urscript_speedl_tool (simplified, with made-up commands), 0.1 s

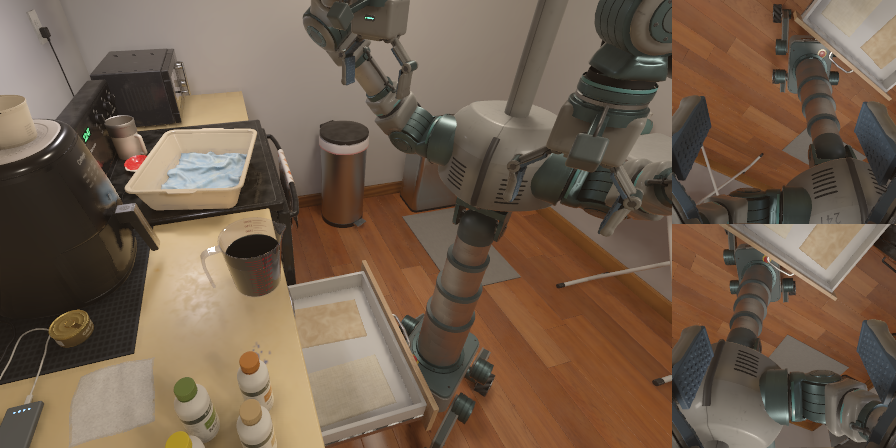R 66 201 611, 0 100 0, -78 0 62, 96. L 272 263 355, 0 100 0, -78 0 62, 96. Base. Camera 1170, 1 62 78, 100 -1 0

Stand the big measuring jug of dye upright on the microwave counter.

right: speedl(in_tool([0.000, 0.000, 0.000, 0.00, 0.00, 0.00]), a=5)
right: rq_move(0)
left: speedl(in_tool([0.000, 0.000, 0.000, 0.00, 0.00, 0.00]), a=5)
left: rq_move(0)
set_base([0.028, -0.054, 0.39])
